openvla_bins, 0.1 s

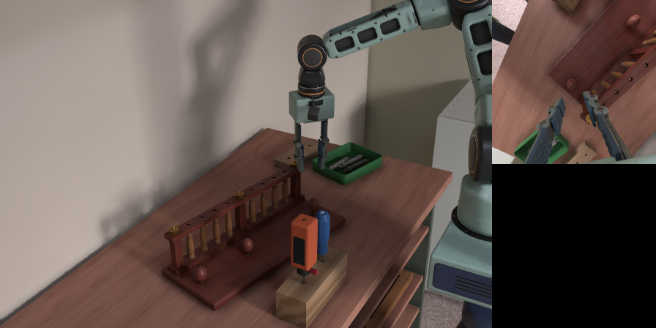R 160 -7 1610, 4 87 48, -97 15 -19, 40. Base. Camera 938, -4 -88 -48

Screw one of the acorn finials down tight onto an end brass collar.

130 132 128 127 96 110 74 128 128 128
